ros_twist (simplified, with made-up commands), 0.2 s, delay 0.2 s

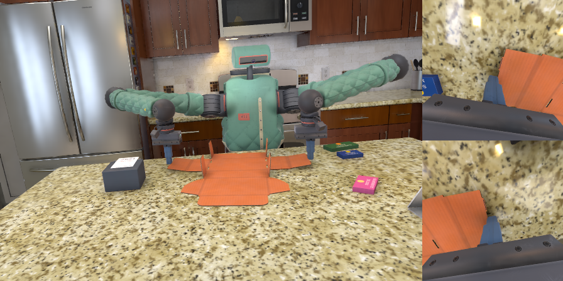R 730 -340 940, 0 -1 -100, -1 -100 1, 0. L 734 213 941, 0 1 -100, 0 -100 -1, 0. Base. Camera 1871 1 1307, -96 -14 -24, -12 99 -8

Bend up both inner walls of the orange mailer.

right_twist: {linear: {x: -0.001, y: 0.011, z: 0.007}, angular: {x: 0.00, y: 0.00, z: 0.00}}
right_gripper: {position: 0.000}
left_twist: {linear: {x: 0.001, y: -0.011, z: 0.010}, angular: {x: 0.00, y: 0.00, z: 0.00}}
left_gripper: {position: 0.000}
cmd_vel: {linear: {x: 0.000, y: 0.000}, angular: {z: 0.00}}
